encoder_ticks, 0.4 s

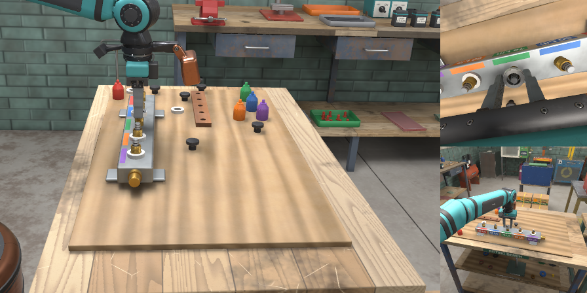R joints 11 2 99 0 79 -15, 664 -113 96, 0 0 -100, -7 100 0, 35. Camera 788 -1309 525, 5 92 -40, 100 -4 5
2170,2069,3177,2050,2943,1882,35

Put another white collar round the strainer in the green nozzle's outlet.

2169,2070,3190,2050,2929,1882,27
